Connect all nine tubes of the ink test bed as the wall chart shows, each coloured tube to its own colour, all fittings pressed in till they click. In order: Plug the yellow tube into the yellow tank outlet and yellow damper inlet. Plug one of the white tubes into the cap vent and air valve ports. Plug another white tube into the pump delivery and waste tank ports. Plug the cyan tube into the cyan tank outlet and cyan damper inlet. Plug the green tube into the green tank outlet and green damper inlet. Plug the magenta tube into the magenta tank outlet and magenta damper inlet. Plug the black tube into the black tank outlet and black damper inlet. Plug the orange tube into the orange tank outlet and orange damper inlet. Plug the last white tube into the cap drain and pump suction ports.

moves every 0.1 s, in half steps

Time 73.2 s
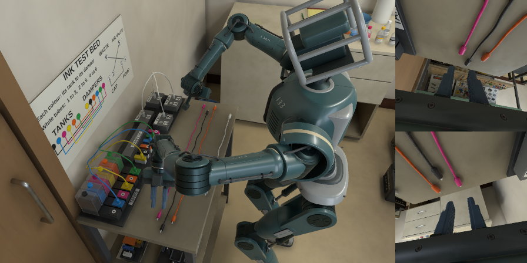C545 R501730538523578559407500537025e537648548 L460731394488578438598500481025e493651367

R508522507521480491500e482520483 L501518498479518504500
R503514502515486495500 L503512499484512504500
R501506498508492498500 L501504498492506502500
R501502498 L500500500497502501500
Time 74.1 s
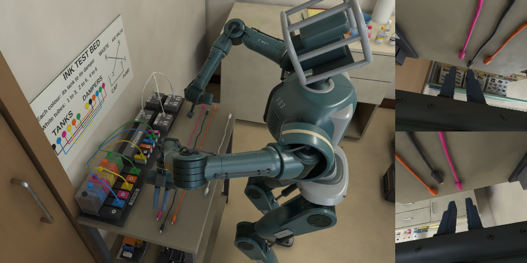C545 R501734538519571568404500527017e534652544 L460735394481571432596500473017e490653373

R495544501 L494544503e493544505
R500534500 L497534501
R500522500 L500520500
R500512500e501516505 L500512500
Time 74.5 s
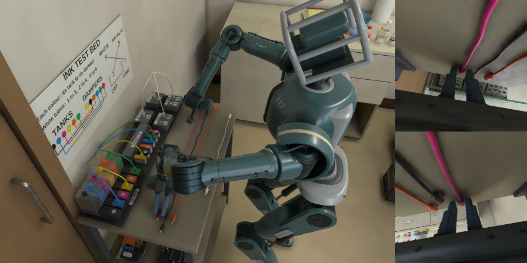C545 R501742539519571568404500528017e532658543 L459742394481571432596500473017e489660374

hold
L500504500
R500502500
R500502500500500500483 L500504500500500500483
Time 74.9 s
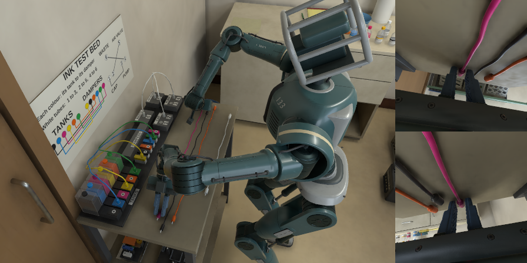C545 R501742539519571568404500527017e532659544 L459743394480570432596500473017e489660374

hold
hold
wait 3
R499496502 L500498500501500498500
R497486501497504501500 L500490500504498498500
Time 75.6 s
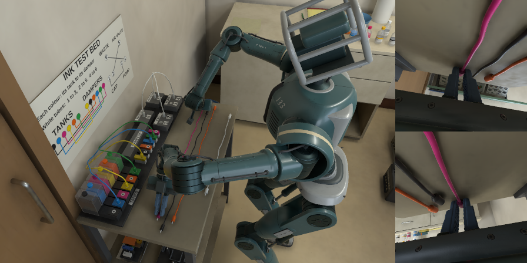C545 R501742539519571568404500527010e532659544 L459743395481570432596500473010e489660374

R494466499489512503500 L497472501511492497500
R492450498483518506500 L495456501518484497500
R488434500479524509500 L493442500524478495500
R485422498476526509500 L487434502525476496500
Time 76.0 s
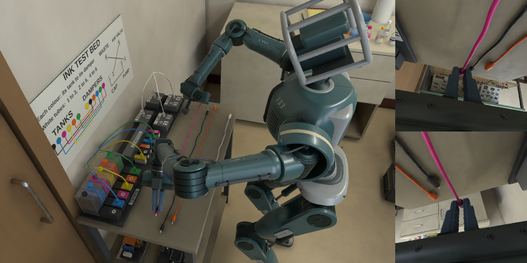C545 R499732538524579557408500539010e537653549 L458734395489579440599500483010e492656367

R477414496475526511500 L485428503525476496500e518464469
R471414497477526512500 L482426503526478499500
R464416498479528513500e518466506 L476426505526478499500
R458420497480528514500 L474428506525476501500
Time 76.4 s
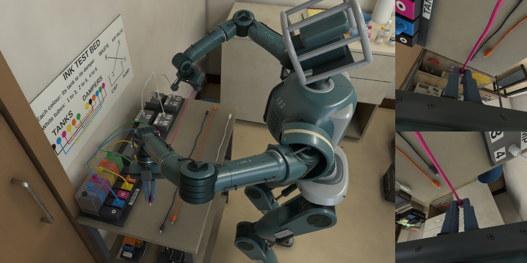C545 R493713538525590536418500557010e543646553 L454717396500590456600500500010e496649361

R449424496479526516500 L468430507527476502500
R442432497480526519500 L461432508526478503500
R433440496482526520500 L456438509525478505500
R427450495484526521500 L450444510527476506500
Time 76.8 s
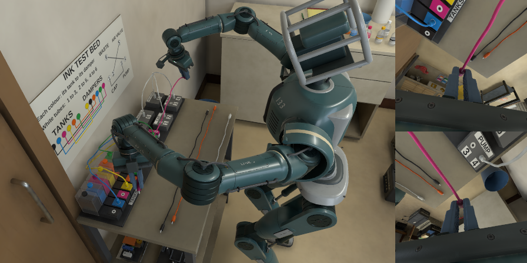C545 R480697537518597517431500573010e542643550 L446702398504597475598500518010e497646359

R421460493484526521500e473496463 L445452512527476506500
R417468491485526522500 L439458513526478508500
R418476485487526523500 L434464515525478510500
R420482479486526524500 L431470516524478511500e486496536
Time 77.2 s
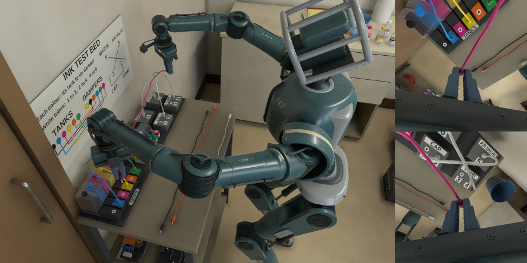C545 R463690535505600503447500585010e534643541 L433692401502600496594499535010e495646364

R426490469488526525500 L430476517523476513500
R432496458489526526500 L431480520523476513500
R436506451490526525500 L436488523523478513500
R436512447490526525500 L441496526523478516500
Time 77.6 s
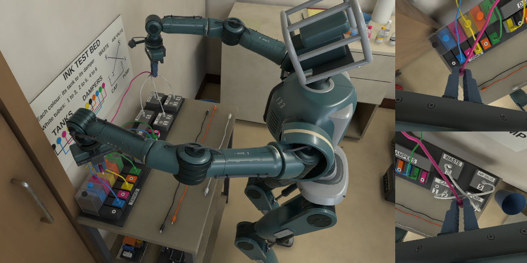C545 R447688526486599495465500594010e529646533 L418688405493599513586499551010e492647374

R435520440491526527500 L447512532522476517500
R437524436493526528500e489510482 L451526537521476516500
R444530433496526528500e491508483 L453540538520478518500
R452534431497524526500e495508485 L461550535520478518500
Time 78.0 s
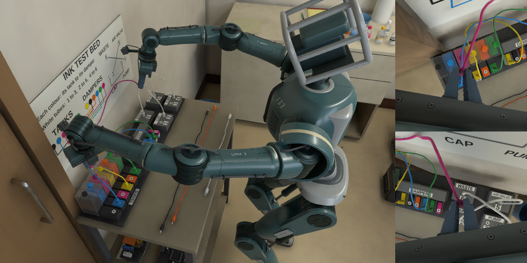C545 R434693513466594495485500599010e526648528 L407693413478594526576500565010e490652376

R469534434498522524500e499502495 L490550522518480517500
R485532438498520524500e502492501 L520544509515482518500e528510408
R505528443500520523500e508480509 L543538497515482518500e543504398
R534530448500522523500 L562530489516482516500
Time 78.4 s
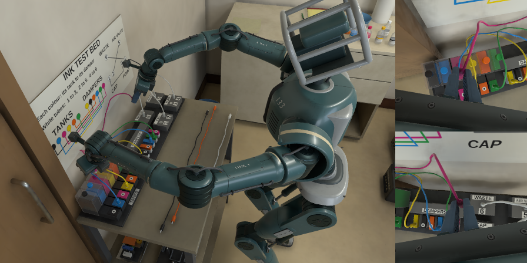C545 R430701499449586501501499600010e527647528 L409703416461586532565501576010e495655359

R557534457501520526500 L567530483517484519500
R571540469501512526500 L563540483516492521500
R570550475500504523500 L555550488517498519500
R557564482500500521500 L542560492514500515500
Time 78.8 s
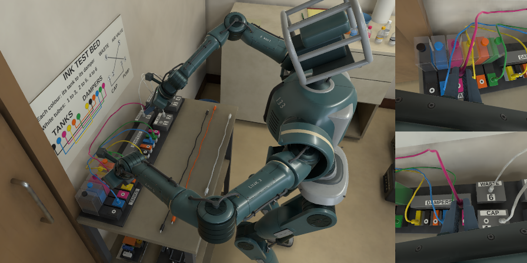C545 R444709491434575508511499599010e531639533 L422711412446575539559500581010e507660340

R539570485500500516500e494546522 L527562493511500513500
R521562491499500509500 L514556496
R509548496 L505542499
R503532499 L503526499500502500500e499502502
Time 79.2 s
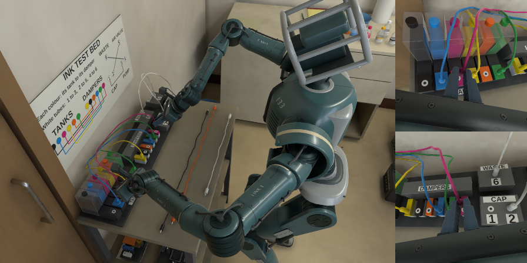C545 R449723489428569507511500599010e530648536 L426723411442569542559500581010e510665337

R500520500 L503516499e495498504
hold
L500502500
hold
